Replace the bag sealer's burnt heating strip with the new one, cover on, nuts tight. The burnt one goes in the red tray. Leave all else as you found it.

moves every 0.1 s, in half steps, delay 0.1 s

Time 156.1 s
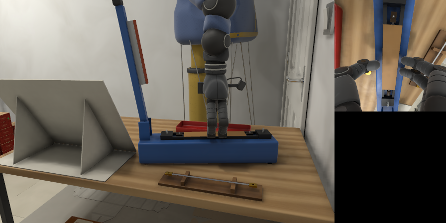C515 R534569433500600500493500400047t500464659i515534660m485534660e488412506

R500512503
R501508504
hold
hold
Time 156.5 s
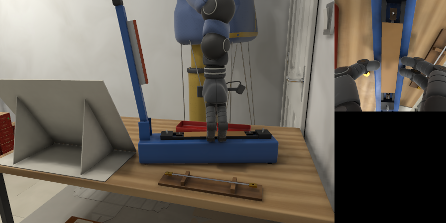C515 R534571433500600500493500400047t500465658i515534659m485534660e488414506

Rt500504501i500496501m500496501
hold
Ri500496501m500496501
Rt500505500i500495500m500495500
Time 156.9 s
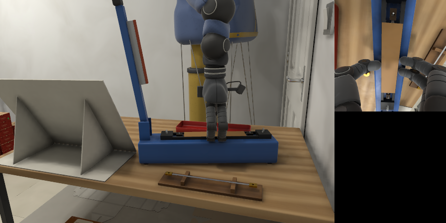C515 R534571433500600500493500400041t500467658i515531660m485531660e488414506

Rt500500501i500495500m500495500
Rt500499500i500500501m500500501
Rt500504498i500498499m500497499
Rt500509497i500494498m500494498
R500504506t500513496i500492497m500491497
hold
Rt500512496i500491497m500491497
hold
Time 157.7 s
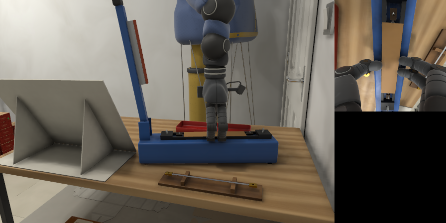C515 R534572433500600500493500400036t500470658i515528659m485529659e488414506

hold
R500500503
R499498501
R499496501
R499494501
R500492503
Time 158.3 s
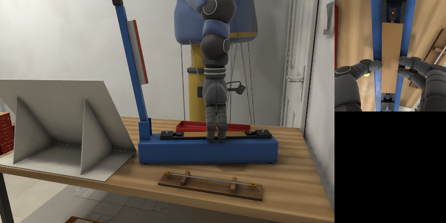C515 R534571433500600500493500400036t500470658i515528659m485528659e488414506

R500488503
R500486503
R500484503
R500482503
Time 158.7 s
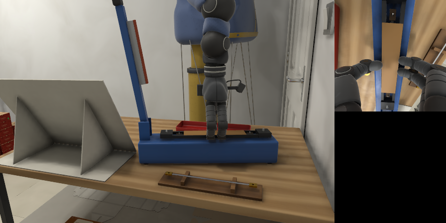C515 R534570433500600500494500400035t500470658i515528659m485528659e488413506

R500480503
R500478503
R500476503
R500476503
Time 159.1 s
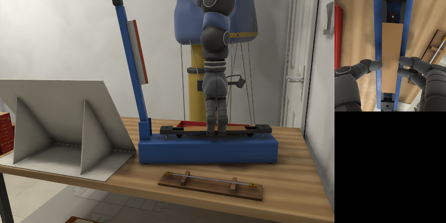C515 R534566433500600500493500400035t500470658i515528659m485528659e487411507

R500478503
R500480503
R500480503
R499484504
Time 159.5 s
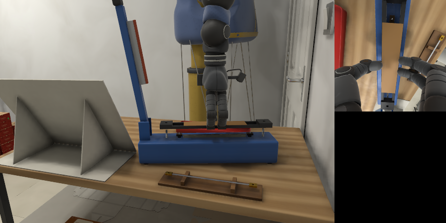C515 R534562433500600500493500400035t500470658i515528659m485528659e486409508

R499488504
R500492503
hold
hold
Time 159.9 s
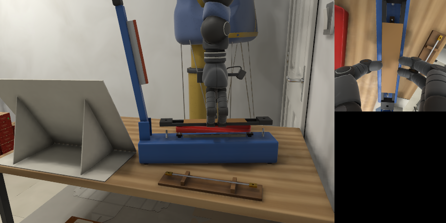C515 R534561433500600500493500400035t500470658i515528659m485528659e486408508

hold
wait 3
R500482506500502500500
R503468511500506500500
R505460528500516500500
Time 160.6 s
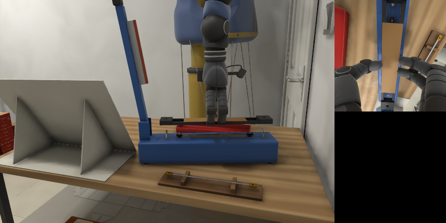C515 R534559433500600500492500400035t500470658i515528659m485528659e486407508

R505464551500522500500
R488482573501516499500e480468522
R467506589501502499500e474470528
R443522590501488499500e479466527
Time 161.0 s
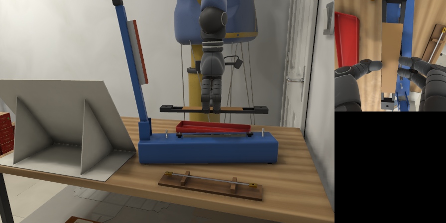C515 R533554443500600500481500402035t500470658i515528659m485528659e481399513

R423530584501480499500
R408534574503478500500
R399534566503480500500
R395532556501486499500
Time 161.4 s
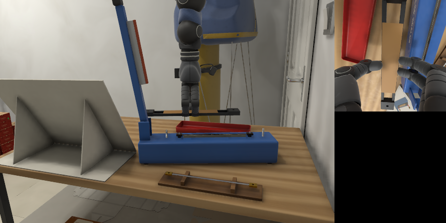C515 R515562462500600501495501400035t500470658i515528659m485528659e477390519

R392534547501490499500
R392540539501496499500
R395548533500504500500
R411558523500510500500
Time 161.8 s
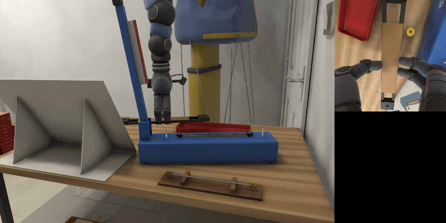C515 R492571472500600502500502400035t500470658i515528659m485528659e476387522

R432564514500510500500
R463560508499506501500
R487546504499504501500
R500532503
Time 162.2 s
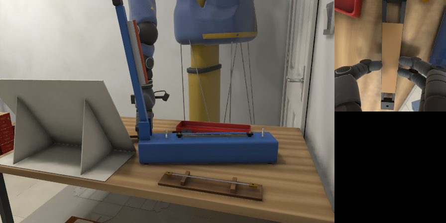C515 R480584474501600503495503400035t500470658i515528659m485528659e477395518

R500520503t500509496i500493498m500493498
R501508504t500503499i500498500m500497500
Rt500499500i500501500m500501500
Rt500498500i500502500m500502500
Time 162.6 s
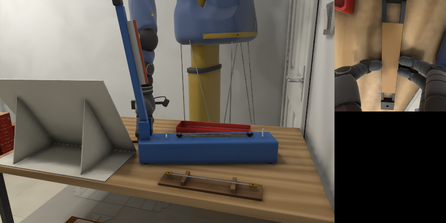C515 R480589474500600502494502400037t500469658i515529659m485529659e478399516

Rt500497500i500503500m500503500
Rt500497500i500504500m500504500
R501500501t500497500m500504501
Ri500504501m500505501
Rt500498500i500504501
hold
Ri500504502m500504502
